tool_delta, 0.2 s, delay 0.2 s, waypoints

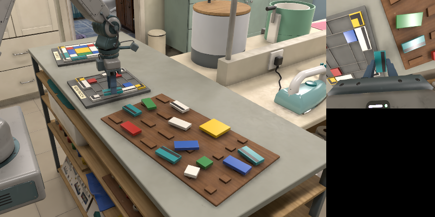R -181 501 997, 0 100 0, 37 0 -93, 31. Base. Camera 561, 0 51 86, 100 0 0

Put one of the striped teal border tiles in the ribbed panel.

R496468514501500484469 B500500500
